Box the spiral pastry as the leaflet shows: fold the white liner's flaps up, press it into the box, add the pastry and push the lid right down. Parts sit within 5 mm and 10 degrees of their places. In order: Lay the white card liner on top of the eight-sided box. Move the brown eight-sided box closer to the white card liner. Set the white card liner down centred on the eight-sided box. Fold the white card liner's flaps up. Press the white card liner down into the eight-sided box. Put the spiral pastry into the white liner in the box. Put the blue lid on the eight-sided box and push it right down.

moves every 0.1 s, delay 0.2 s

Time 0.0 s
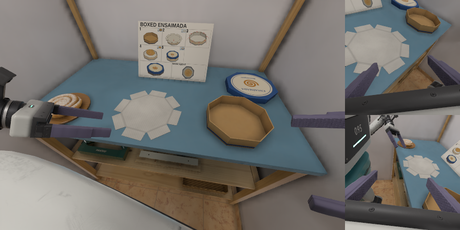C548 R551545270417543536539498592128e605589227 L448577309575557533558466426128e389588230

hold
B501500505
B504500518
B508500534
B512501549
R499500501 L499500500 B515501559
R499500501 B516501565
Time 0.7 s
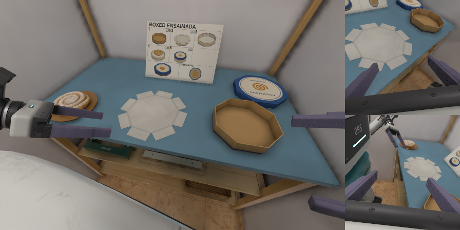C548 R551545270417543536539498592128e605589224 L447577309575557533558466426128e389588232

B516501565
B515501561
B513500552
B509500539
B505500523
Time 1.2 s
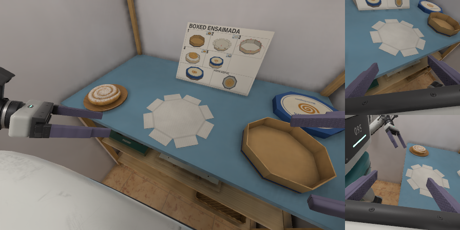C548 R551545270417543536539498592128e605589225 L447577309575557533558466426128e389588231

hold
R501500499 L501500500
R501500499
hold
hold
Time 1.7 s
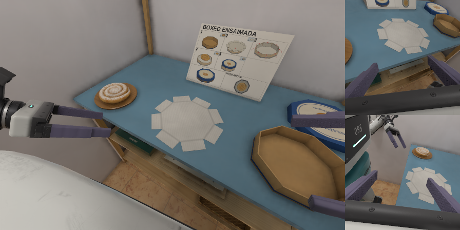C548 R551545270417543536539498592128e605589227 L448577309575557533558466426128e389588230

hold
R499501509498504499472e508494495 L506505506502502499492
R497502520496508497460e517487491 L512510513503503498474
R497504527494510496460e524481489 L517512517504504498500
R497505529493513496460e521479495 L519513519505506498500
R498506531493515497460 L521514519505506499500
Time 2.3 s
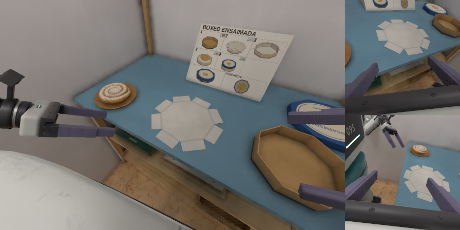C548 R550546276421547540546501589128e611584224 L451580313577555532555468423128e390589233

R498506531493515497460 L522514518505506500500
R499508528493516497460 L523513515505507501500
R500509526493517497477 L523511513504507502500
R501509523493517497500 L522510510504507504500
R502510521493516498500 L521510509504507505500
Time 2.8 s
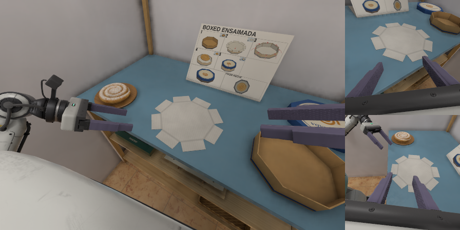C548 R549550292438559552568508572040e616575230 L463588322581552526544475414102e390590244

R503511519493516498500 L521509507503507506500
R504511517493517498500e503487511 L520508505502507506500
R505512514494517498500e507483506 L518509504502506507500
R506513512495517498500e504487506 L516509504502506508500
R507513510495517499500e502488507 L515508503502506509500
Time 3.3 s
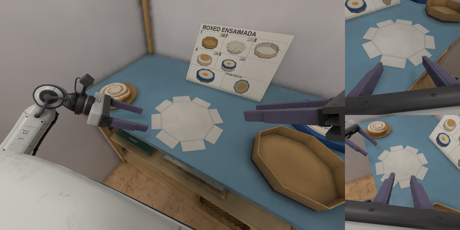C548 R550557303461570560589513543040e617567236 L476593327578560517533484407102e388586258

R508514509494516499500e504486506 L514508503501506509500
R510515507494516499500e505484504 L512508502501505510500
R510515505495517498500e505484504 L510507502501505511500
R511516502495517498500e504485504 L509506503501505511500
R512517500495517498500e503486504 L506506504501504511500
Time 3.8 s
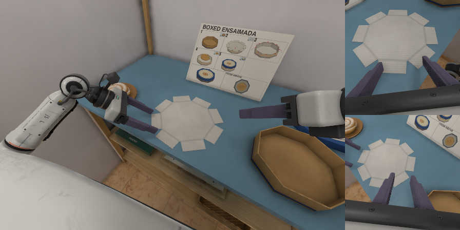C548 R555565308483577562599513511040e619560240 L483598328566574511525492403102e389580275

R514517498495517498500e503487503 L504505505500504512500
R515517495496516498500e503488501 L501503506500504513500
R516519492496516497500e504489500 L498501507500504513500
R517520490496517497500e502489501 L496498507500504513500
R518520488496516497500e503490499 L493496508500503514500
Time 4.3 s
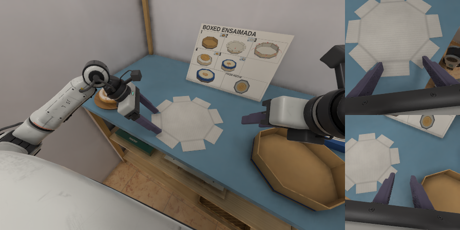C548 R563575306506582557597508478040e621553241 L485600331548588506518497402102e397576290

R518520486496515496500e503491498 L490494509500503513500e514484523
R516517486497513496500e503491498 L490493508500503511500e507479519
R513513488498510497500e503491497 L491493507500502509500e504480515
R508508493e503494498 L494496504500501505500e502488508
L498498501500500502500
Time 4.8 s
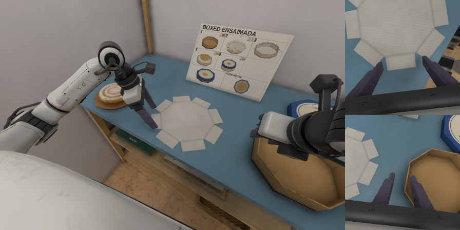C548 R571584300524584549589501455040e622548240 L480597335529596504513500401102e403567302

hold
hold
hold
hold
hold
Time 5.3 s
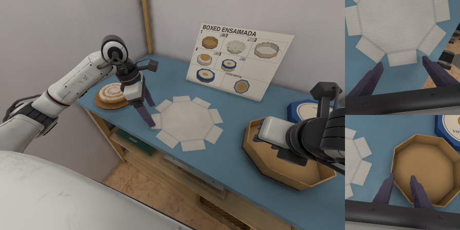C548 R572585299526584548588500452040e623547240 L479596336525597503513500401102e403566303

R498502507e497495505 L501503500
R497505515e497491508 L501506500e497495500
R496506521e495494510 L502507501e495494500
R495507524500499500500 L502507501e495496499
R496509525 L502508501
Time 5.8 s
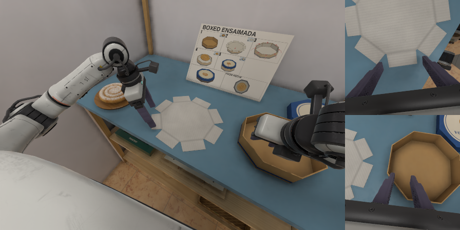C548 R572587303526584547588500452040e621545243 L480598336525597503513500401102e402565302

R497511524 L502509501
R499513521500499500500 L503510500
R501514518 L503510500
R502515513 L502509500
R504515510 L502508500
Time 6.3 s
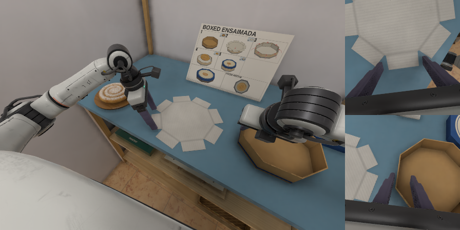C548 R570593317525584547589499454040e617547248 L481604336525597503513500401102e402566302

R504513508 L502506501
R504510506 L501505501
R502506503 L501503500
hold
hold
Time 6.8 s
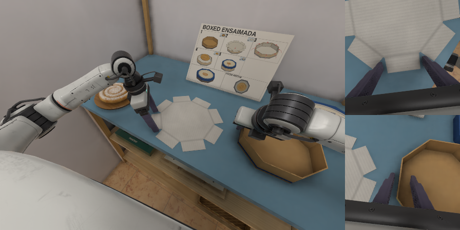C548 R572600321525584547589499454040e617550248 L482606337525597503513500401102e403567301

R500499500501500501460 L500501499500500500472
hold
R500500500500500500500
L500501500
hold
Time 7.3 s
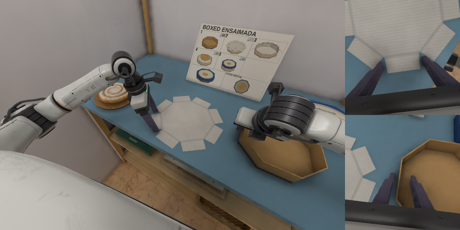C548 R572600321525584548589500454021e617550247 L482606336525597503513500401087e402567301

hold
hold
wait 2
R500498500 L500494500500500495500
R499495501 L500486501501500490500
R494493501500498500500 L498480504502500488500
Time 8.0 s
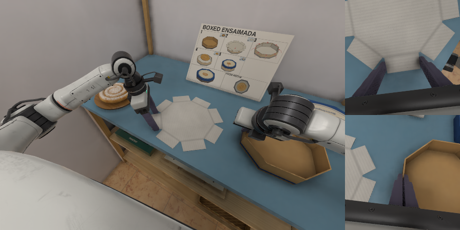C548 R572599321525584548589500454002e617550247 L482606336528596503513500401086e401567300

R487493502500497500500 L495477508501500488500
R476494504500495499500 L492476515501500490500
R465495506500492499500 L488477521501500493500
R455497507500490499500 L486479527
R448498508500489500500e474497527 L485481529
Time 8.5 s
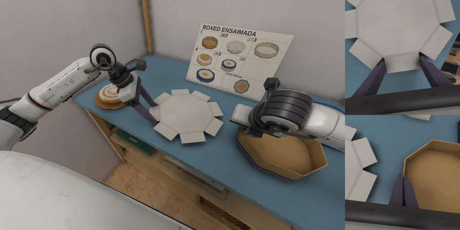C548 R564596322522584549591500459002e612549253 L479595341545589506513500401086e393562296

R446499509500488500500 L487483528
R445499510500487500500 L488485526
R445500510500487500500 L489488524
R445500510500488500500 L491490522
R445500510500488501500 L493491519
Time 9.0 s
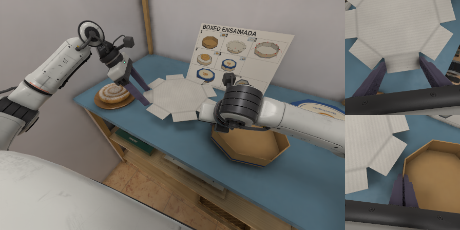C548 R535595327511584553598499481002e595549267 L472585356546588505512500401086e397559302

R448501510500488501500 L495493516
R456504508501490500500 L496495512
R465507506501492500500 L498496509
R477508504500495500500 L499498505
R488507503500497500534 L500499503
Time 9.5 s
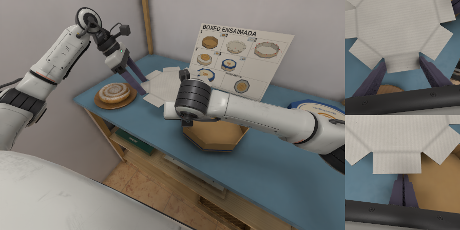C548 R506597332499584554600500503002e578549275 L468581365546588506513500401086e401556305

R495505501
hold
hold
hold
hold
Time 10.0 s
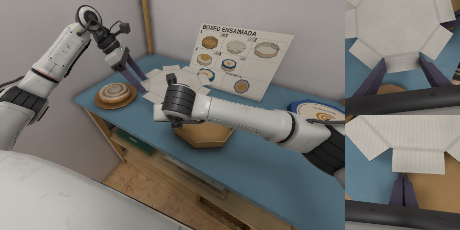C548 R502599332497584554600500505015e576550275 L468580366546588506513500401086e402556306

hold
hold
R500488498 L501501499
R501475496500498500509 L503502496
R502468496499495499500 L509504489
R504467498499492497526 L516506482500501500500
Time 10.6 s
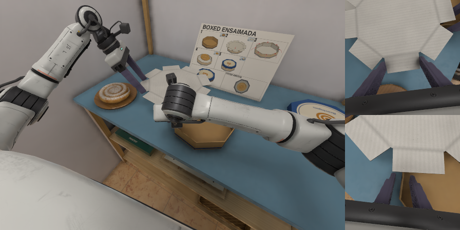C548 R502596331497584554600500506036e576547275 L469581366546589506513500401086e401556305

R506468501498488496500 L524509474500502500500
R507471505497485495523 L531512465499505500500
R509476506497484495500 L533511462499504500500
R507483505498487496500 L526507469499503500500
R503492502 L512503485
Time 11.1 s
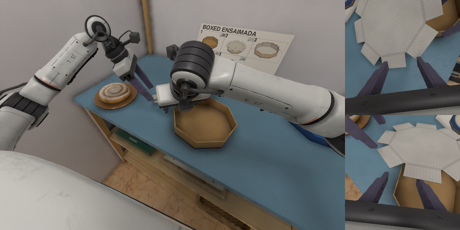C548 R505579332492587549596494527080e580537275 L481585353546589505510501400074e401561304

hold
R500500500500500500500
hold
hold
hold
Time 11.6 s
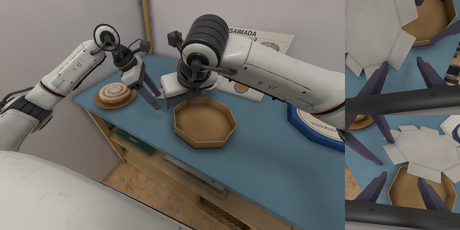C548 R507576333490587547593492535080e581536275 L486587347546589504508500400074e402562304

hold
L497494500500500500530
L493488501499500499500
L490487505496499498500
L489490510493499498515
L490494517491499496500
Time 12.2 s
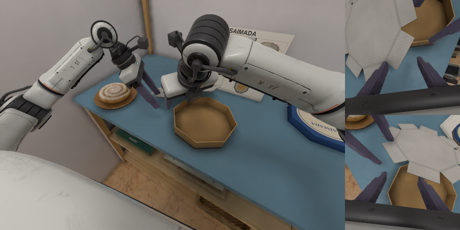C548 R507576333490587548593492535080e581536275 L484583347547588502508498400097e401560304

L490498523488498494496
L490503526486498494500
L490507528486498494500
L491510527487497494500
L492511525489497495500
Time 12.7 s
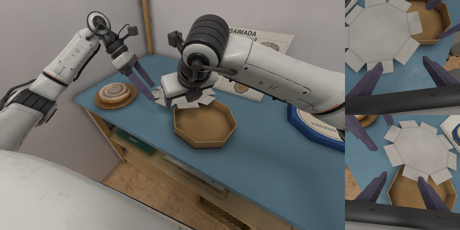C548 R507576333490587548593492535080e581536275 L477582360557581482509473404103e409558309

L493511520491498496500
L494510516493498497500
L497506509496499499500
L499502503
hold
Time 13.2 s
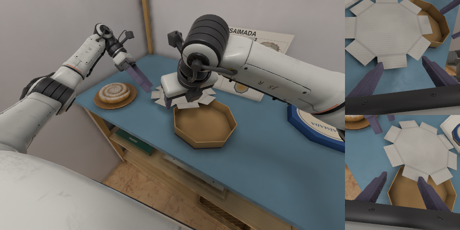C548 R507576333490587548593492535080e581536275 L474587369564572472509456411100e420553315

hold
R508498498499496499524 L500504502503500502500
R517496495499492497500 L501507503506501504500
R525495494498489496500 L501509503509501506500
R528495493497487496500 L501511505510501507500
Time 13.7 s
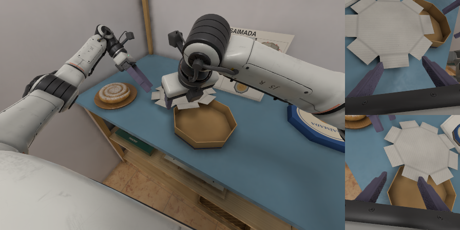C548 R509575332489588546592491539080e585535274 L474589370562574473510459409100e419554315

R530495493497486496500 L501512504509502506500
R531495493498486495500 L504512503507502504500
R530495494498486495500 L505513501505501503500
R527496495497486495500 L505511500
R523498497497489496500 L505510499501500501500
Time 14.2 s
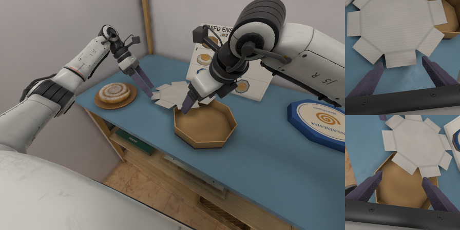C548 R525572329486590540578485561104e598534267 L475595372553583484511475404100e416557313

R518499498498492497500 L505508499
R510499499499495498500 L503504499
hold
hold
L500500500500500500474
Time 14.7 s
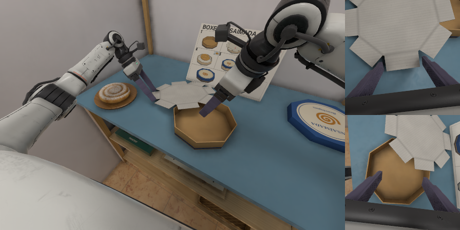C548 R534571327485593534566484573104e603534264 L477599371552584485511477403100e416559313

hold
hold
hold
hold
hold
hold
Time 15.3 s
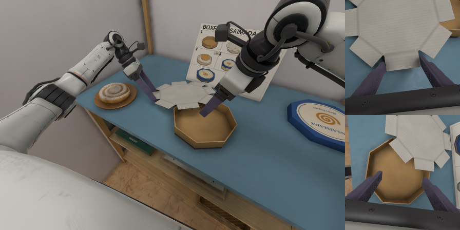C548 R534571327485593535566483573104e603534264 L477599371552584485511477403086e416559313

hold
R505500500499497499500 L500498499502500497500
R510500500499494498500 L501496498505500494500
R515500500499492498500 L501493497507499492500
R518501501498490497500 L502491495508499492500
R520501502498488496500 L503489494509499493500
